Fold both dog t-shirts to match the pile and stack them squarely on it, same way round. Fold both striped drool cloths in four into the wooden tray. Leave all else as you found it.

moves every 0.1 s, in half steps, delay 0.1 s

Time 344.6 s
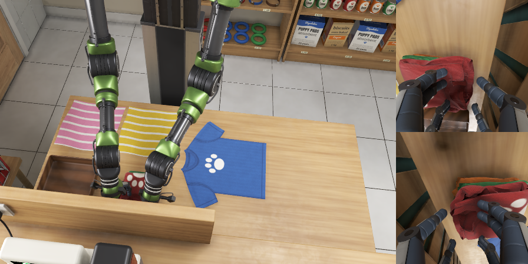C556 R439819383519598501518496598054t500465646i512535647m488535647e422740483 L463818380484598508480505402051t500535645i512466647m488466646e512740468

R498486495485502503500t500501500i500498500m500498500 L510462512487498502500t500499500i500501500m500501500
R498490495485504503500t500504500i500497500m500497500 L512458515487498502500
R497494492485504503500t500500501i500500501m500500501 L517456520487498502500m500501500
R497498489485502503500i500499500m500499500 L524452526487498502500m500501500
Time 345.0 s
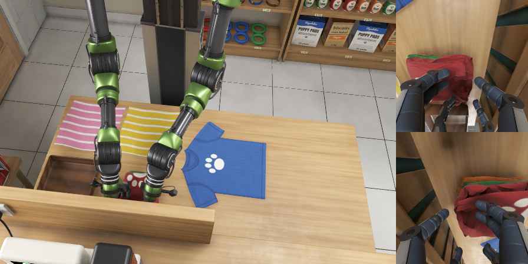C556 R439818382517598492519504598047t500468645i512532646m488532647e422742486 L464812382483598501481498402047t500532645i512468646m488468646e515743474

R497500489485502503500t500501500 L528450528487498502500t500499500i500501500m500500501
R497502489487502502500t500500499 L529456527490498502500m500501500
R498504490487502502500i500499500 L524464524492498503500
R499506493490502502500 Lm500501500
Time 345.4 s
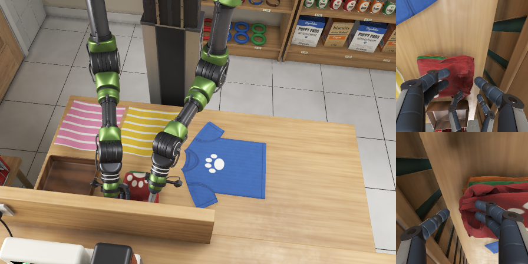C556 R438818380515598485521512597046t500468645i512532647m488531647e422742488 L468805386481598495482492402046t500532645i512469646m488469647e519745483

R498510495 L509488509
R499512497495502502500t500500501
R498514499496500500500
R500514500496500500500
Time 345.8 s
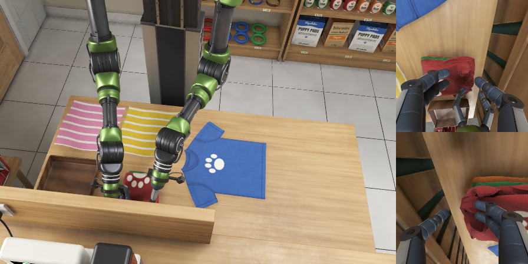C556 R438819379514597481521515596047t500468645i512531647m488531647e422742488 L470803387481598493483490402046t500532645i512469646m488469647e521746486

R500512500496500500500
R500510500
R500508500
hold
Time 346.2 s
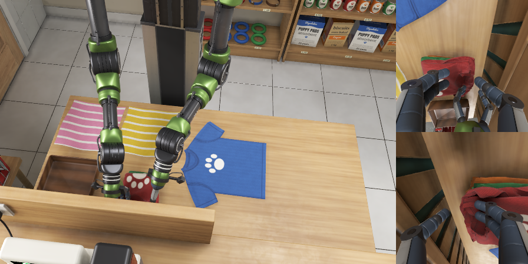C556 R438821378514597479521517596046t500468646i512531647m488531647e422742488 L470803387481598493483490402046t500532645i512469646m488469647e521746486

hold
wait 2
R500498504
R500494504
R500488504
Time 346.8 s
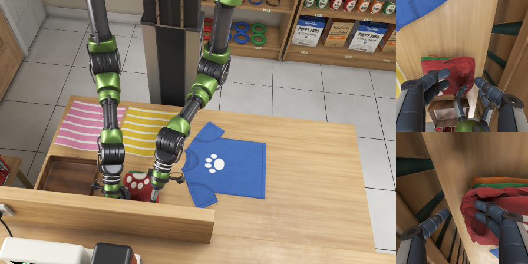C556 R438822378514597479521517596046t500468646i512531646m488531647e422742488 L470803387481598494483490402046t500532645i512469646m488469647e521746486

R500480504
R502472505
R501468507i500501500
R503462508
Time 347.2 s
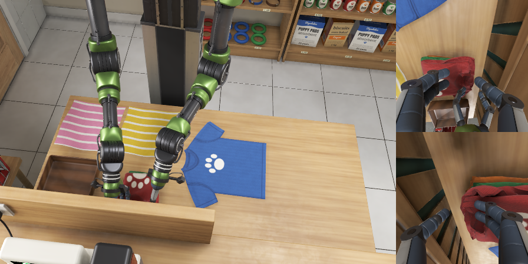C556 R438819379514597479521518596046t500468646i512531647m488531647e422742489 L470803387481598494483490402046t500532645i512469646m488469647e521746486

R502462510
R502462510
R502464510
R501466514 L502498505
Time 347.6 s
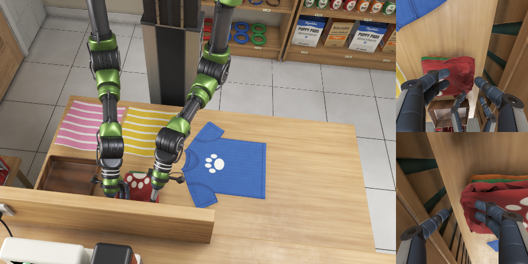C556 R438813380514597479521518596047t500468646i512531647m488531647e421743492 L470803387481598494483490402046t500532645i512469646m488469647e521746486

R501466523i500499500m500499500 L505496512
R500466538 L508492523
R502464553t500501500 L515488533498500499500m500501500
R502464569i500499500 L519484542i500501500
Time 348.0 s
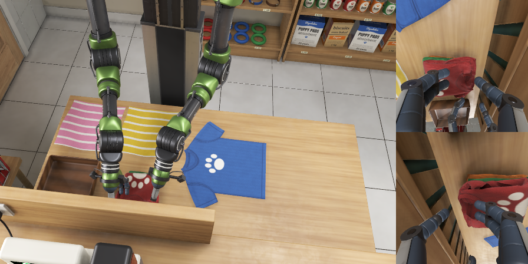C556 R438808383514597479521518596046t500468646i512531647m488531647e421744496 L470802389481598494483490402045t500532645i512469646m488469647e521746487

R502462578502500501500 L523482551497500501500
R502462587503500499500t500501500i500499500m500499500 L527480557497500501500t500496499i500503499m500503499
R503462592t500502500 L529478561t500499500i500501500m500501500
R503464597503500499500t500505499i500497500m500497500 L530478563496500500500t500496499i500503499m500504499
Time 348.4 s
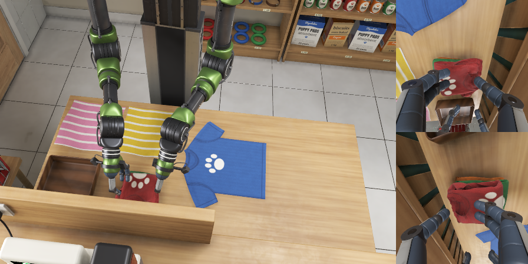C556 R438803395514597480521517596044t500469646i512530647m488530647e419746507 L474800396481598492483489402042t500530645i512471646m488471646e525746494

R503466597503500499500t500501500i500499500m500499500 L532478564t500501500i500499500m500499500
R503468594i500499500m500499500 L530478563496500500500t500497500i500502500m500502500
R503470590503498499500t500499500 L529480561497498501500t500501501i500499501m500499501
R501474580 L526482554497498501500t500497500i500502500m500503500
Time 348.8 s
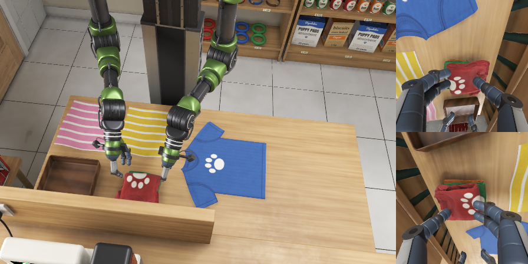C556 R439798410515597481522516596041t500471646i512529647m488529647e417746520 L478796405481598490483487402039t500528645i512472646m488472646e530746505

R500478568 L522484548t500501500i500500501m500499500
R502484553503500499500 L517488536t500501500
R503488538 L511490526m500499500
R501492523
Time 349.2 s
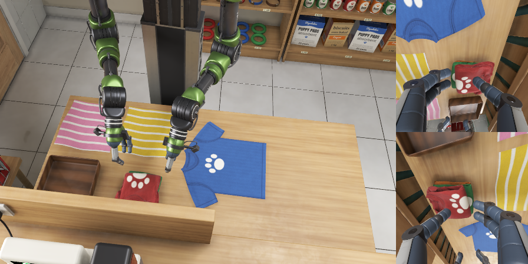C556 R439794420515597482521515597041t500471645i512529647m488529647e414746530 L482794412480597489484486402040t500529645i512472647m488472646e534745512

hold
L503500504
hold
hold
hold
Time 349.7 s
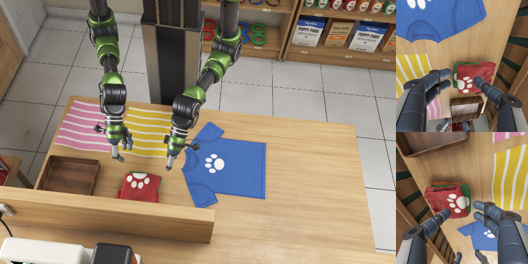C556 R439794422515597482521514597041t500471645i512529647m488529647e414745532 L482794413480597489484486402040t500529645i512472647m488472646e534745514

R501502498 L496500498
R502504492502498501500t500499500i500501500m500501500 L493502496t500501500i500499499m500499500
R502508483 L485508490
R502512474504496500500t500498500i500502500m500502500 L478512482503498499500t500502500i500498499m500498500
R504518466506496501500 L470518475505498498500i500498500m500498500
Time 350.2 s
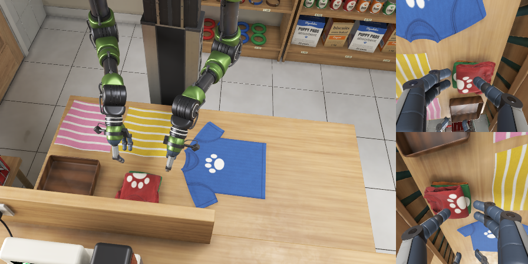C556 R439794421515597483521514597042t500470645i512529647m488529647e414745531 L481794413480597489484486402041t500530645i512471646m488471646e534745513

R504522457507494499500t500497500i500503500m500502500 L465520468508496497500t500503500i500497500m500497500
R506526451507494499500i500502500m500502500 L460526465508496497500
R506528446509492500500t500497500i500503500m500503500 L455528461508496497500t500503500i500497500m500497500
R506530446509492500500 L453532460508496497500
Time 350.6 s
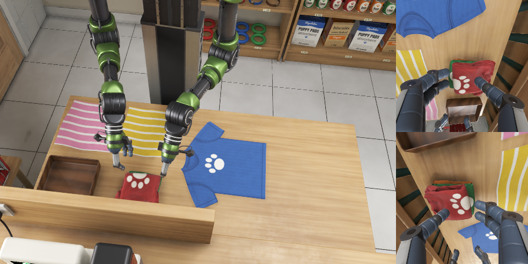C556 R440798415515598487518511598047t500468645i512531647m488531647e416746524 L477797408482598492485489402047t500532645i512469646m488469646e531746506

R507532445509492500500t500497500i500503500m500503500 L453532460508496497500t500503500i500497500m500497500
R507534447509492500500 L455534461508496497500
R506534449509494500500t500498500i500502500m500502500 L458534464508496497500t500503500i500498500m500497500
R505534455507494499500m500502500 L463534467507496499500m500498500
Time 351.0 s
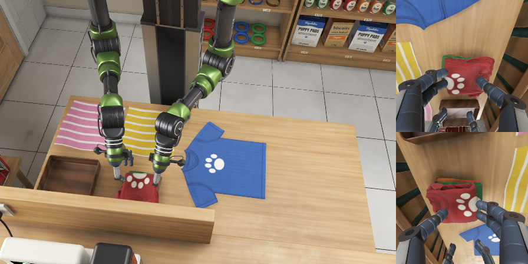C556 R441803406516598492514506599052t500465645i512534646m488534647e418746513 L470803402483598496487494401052t500535645i512466646m488466646e525747496

R504534462505496498500t500499500i500502500 L467534472505496498500i500498500
R504532471504496500500t500499500i500501500 L475532478
R502530479 L482530486503498499500
R501530489 L490528493
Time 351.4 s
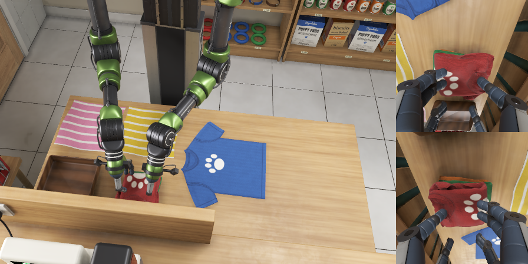C556 R442808399516599497511502599055t500464645i512535646m488535646e420746504 L464808397484599500489498401055t500537645i512464646m488465646e520746488

R500530496 L496530498
R500530500 L499532502
R501532503 L499532502
R501532503 L499532502
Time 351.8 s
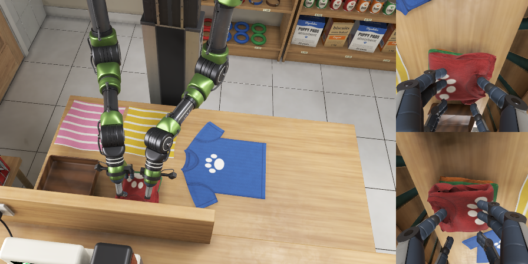C556 R442813398516599498510501599055t500463645i512535646m488536646e420745501 L463813396484599500490499401056t500537645i512464646m488465646e519745486

R501534503 L499534502
R502532501 L499532502
R502530501 L501532503
R502528501 L502528501
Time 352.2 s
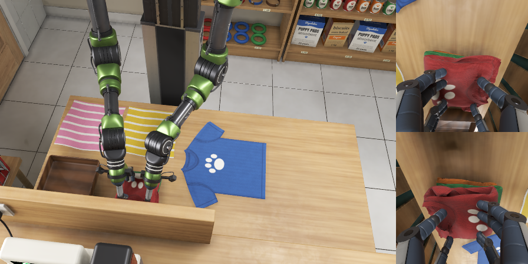C556 R442818398516599498510501599055t500463645i512535646m488536646e420745500 L463818396484599500490499401056t500537645i512464646m488465646e518745485

R499524502 L502524501
R499518502 L502518501
R499512502 L501512503
R501508503 L501508503i500500501
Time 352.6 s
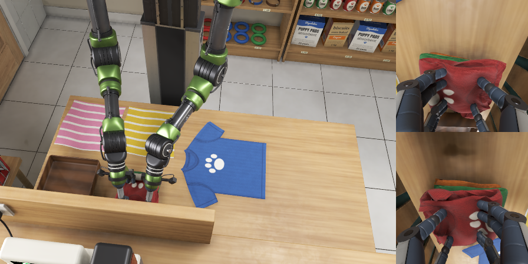C556 R442822398516599498510501599055t500463645i512535646m488536646e421745499 L463822396484599500490499401056t500537645i512464646m488465646e518745484

Ri500501500
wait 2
R500502504i500501501 Li500499501m500499500
R499502506500502500500 L500502504500502500500
R499502511500504500500 L499502506500506500500
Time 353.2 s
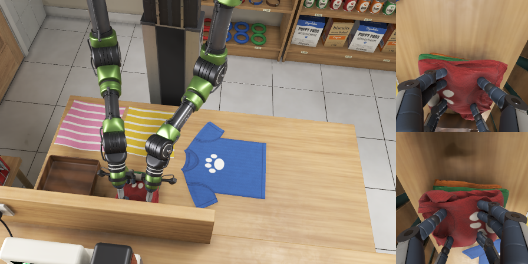C556 R442823398516599498510501599055t500463645i512536646m488536646e421745499 L463823396484599501490499401055t500537645i512465646m488465646e517745484

R500502513500508500500 L498502508500508500500i500498501
R500502518500510500500m500501500 L498502508499510502500
R499502520500512500500 L499502511499510502500m500499501
R499502520500512500500 L498502512499510502500i500497501
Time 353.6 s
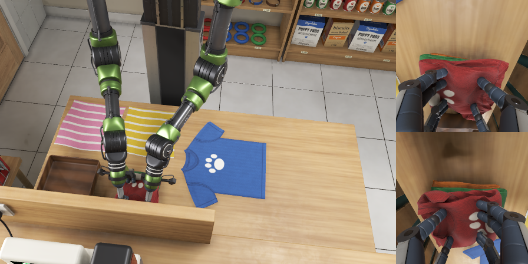C556 R442823399516599497513501599055t500463645i512534647m488536646e421745500 L463823396484599501486499401055t500537645i512466646m488464646e518745484

R499502520500510500500i500504500 L498504512500510500500i500496501
R500502518500508500500 L499504511500508500500
R499502515500506500500 L500504509500506500500i500495501
Ri500504501 L500504509500504500500i500494501
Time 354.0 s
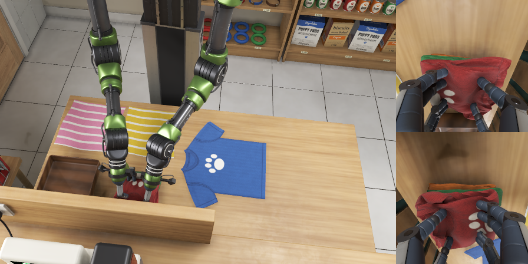C556 R442823401516599496519501598055t500463645i512535646m488535646e420745503 L462823397484599502481499402055t500537645i512466647m488464647e518745484

hold
Rm500502501 Li500493501m500500499
hold
Li500493501
Li500493501
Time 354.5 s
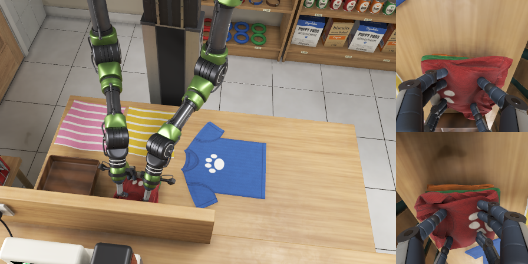C556 R442823402516599496520501598056t500463645i512536647m488536647e420746503 L462823398484599502479499402055t500537645i512465647m488464646e518745485

Rt500499500m500501500 Li500492500
hold
Li500493501
Li500494501
hold
Ri500503500
Rt500501500
Rm500501499
Li500495501
hold
hold
hold
Li500495501
Rm500501501 Li500496501
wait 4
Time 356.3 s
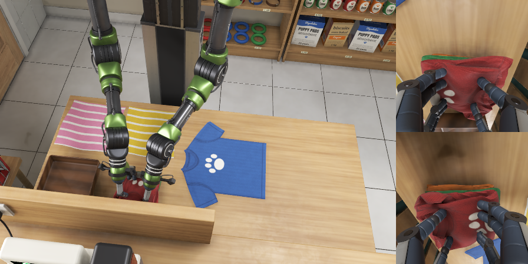C556 R441823402516599496520501598056t500463646i512536646m488536647e420746503 L462823398484599502479499402056t500537645i512464647m488464646e518745485

hold
Rt500501501
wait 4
Rt500500499
hold
Ri500502501 L503502504
R500498504 L503498504
R500492504 L503494504
R500482504 L502484505i500497501
R500474504 L502476505i500497501
R501464503m500499500 L500466504i500498501
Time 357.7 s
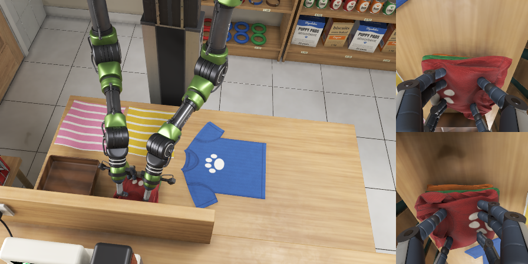C556 R441823402516599496520500598056t500463645i512537647m488536647e420746504 L462822398484599503479499402057t500537645i512462647m488464646e518745485

R501460503i500500499m500499500 L501458503
R500450504i500499499 L503450504i500502499
R500444509 L503442506i500503499
R501432516i500499500 L508434515i500503499
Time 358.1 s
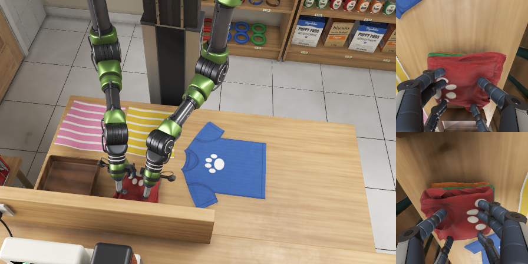C556 R441817402516599496520501598056t500463645i512537647m488536647e420746505 L462817398484599502479499402058t500537645i512461648m488464646e519746487

R499424524 L511424522
R500420530 L515420528
R500420534 L516420529
R500430530 L516432526
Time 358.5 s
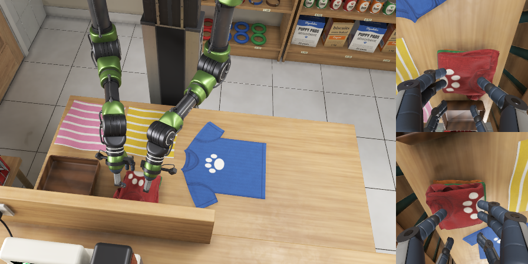C556 R441806405516599496520501598056t500463645i512536647m488536647e419746510 L464806400484599502480499402056t500537645i512463647m488464646e521746490

R500446525 L512446520
R499466515 L509466514
R501482507
hold
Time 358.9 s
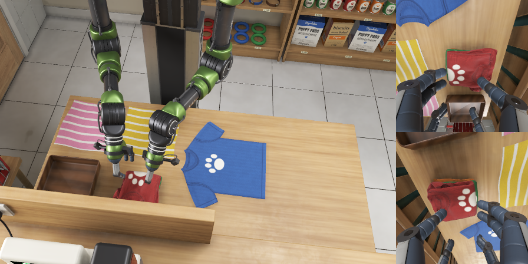C556 R441797409516599496520501598056t500463645i512536647m488536647e418746513 L466797404484599502479499402056t500537645i512463647m488464646e523746493

L501496503
R501498503
hold
hold
B498503500
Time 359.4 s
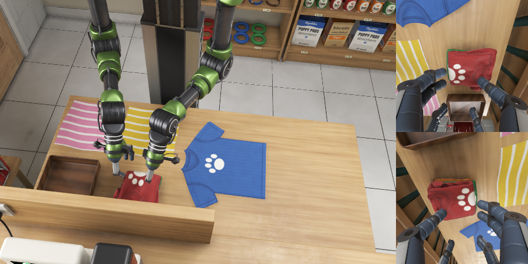C556 R441796409516599496520501598056t500463645i512536647m488536647e418746513 L466796404484599502479499402056t500537645i512463647m488464646e524746494

B494510501
B489520502
B484529503
B479537503
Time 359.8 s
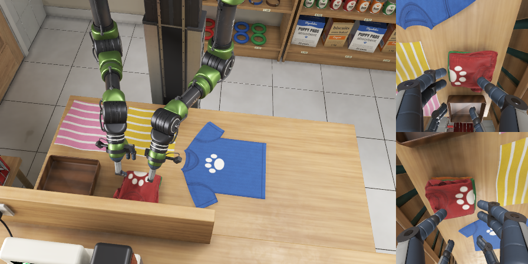C556 R444796410516599496520500598056t500463645i512536647m488536647e422747515 L469796405485599503480499402056t500537645i512463647m488464646e528746495

B475544504
B471550504
B468555505
B466559505
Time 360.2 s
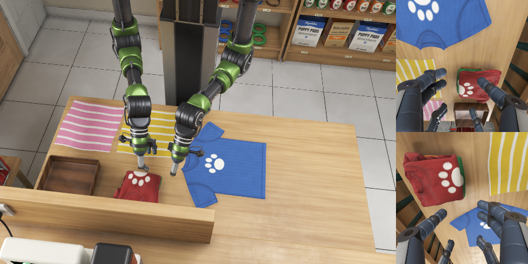C556 R465796417516599496519501598056t500463645i512536647m488536647e441747521 L490796412484599502481499402056t500537645i512463647m488464646e547746503

B465562506
B464564506
B464564506
B465562506
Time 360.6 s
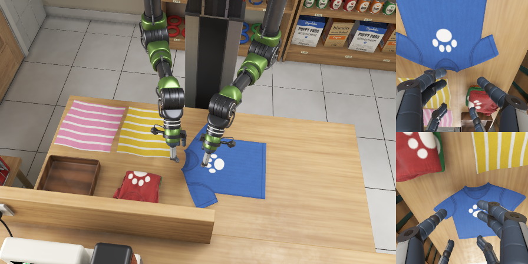C556 R494796427516599497518501598056t500463645i512536647m488536647e468747530 L518796423484599502482499402056t500537645i512463647m488464646e574746514

B466559505
B468555505
B472550504
B476544504
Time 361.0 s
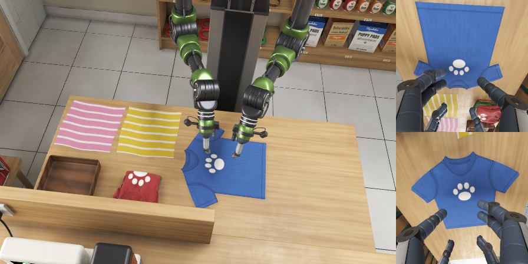C556 R522796437515599497516501599056t500463645i512536647m488536647e494746540 L547796433484599502484499401056t500537645i512463647m488464646e600746525

B479537504
B483529503
B488520502
B494511501
